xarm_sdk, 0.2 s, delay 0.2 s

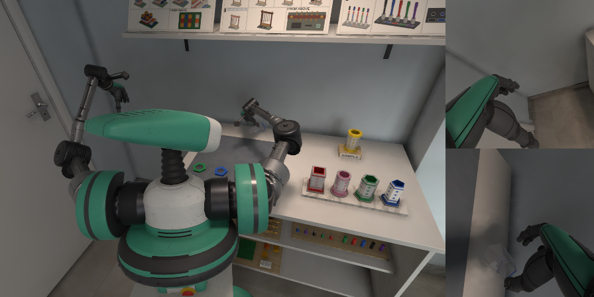R 807 -294 84, 31 -49 -82, 85 53 0, 71, tips 15 4 125, 24 90 125, 7 90 125, -10 40 66, -22 39 60. L 670 328 286, 0 0 -100, -100 0 0, 96, tips 15 12 123, 21 -106 124, 4 -106 125, -13 -107 122, -28 -104 102. Base. Camera -386 -146 784, 81 2 -59, -1 -100 -5
right.set_servo_cartesian([807.3, -294.4, 84.0, -179.9, 35.3, 122.1])
right.set_gripper_position(629)
right.move_thumb(15.0, 3.8, 124.6)
right.move_index(23.8, 89.7, 125.3)
right.move_middle(6.6, 89.9, 125.5)
right.move_ring(-10.1, 40.2, 66.0)
right.move_little(-21.7, 39.4, 59.5)
left.set_servo_cartesian([669.7, 327.8, 286.0, 179.8, 0.0, -90.1])
left.set_gripper_position(850)
left.move_thumb(15.1, 12.0, 123.1)
left.move_index(21.1, -105.7, 124.2)
left.move_middle(4.0, -106.2, 125.3)
left.move_ring(-12.5, -106.9, 121.6)
left.move_little(-28.1, -104.4, 102.2)
base.move(0.0, 0.0, 0.0)

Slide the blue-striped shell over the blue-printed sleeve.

right.set_servo_cartesian([809.8, -294.7, 81.4, -179.8, 35.6, 122.0])
right.set_gripper_position(632)
right.move_thumb(15.1, 3.5, 124.5)
right.move_index(23.7, 90.4, 125.2)
right.move_middle(6.5, 89.5, 125.5)
right.move_ring(-10.1, 40.0, 65.7)
right.move_little(-20.6, 38.7, 59.7)
left.set_servo_cartesian([669.1, 327.7, 286.5, 179.8, 0.0, -90.1])
base.move(-0.1, -0.1, 0.0)
